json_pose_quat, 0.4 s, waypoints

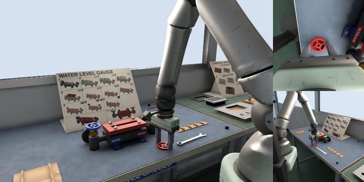R 300 -254 864, 0 0 -100, 72 -69 0, 53. Camera 321 472 1262, 12 -96 -24, -99 -12 0
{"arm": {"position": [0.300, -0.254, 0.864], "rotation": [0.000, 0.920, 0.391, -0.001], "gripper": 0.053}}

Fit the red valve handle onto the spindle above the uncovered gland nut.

{"arm": {"position": [0.300, -0.254, 0.881], "rotation": [0.001, 0.920, 0.391, -0.001], "gripper": 0.047}}
